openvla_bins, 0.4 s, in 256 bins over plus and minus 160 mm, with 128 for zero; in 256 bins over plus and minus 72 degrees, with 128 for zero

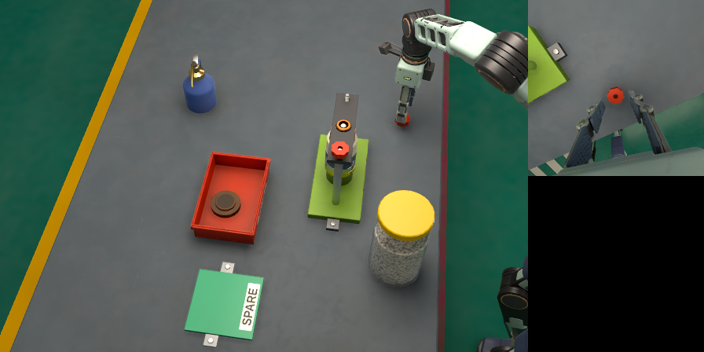R 372 -181 1796, 4 60 80, 39 -75 54, 53. Camera 1416, -4 -59 -80

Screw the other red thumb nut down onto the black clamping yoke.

129 130 132 128 127 127 98
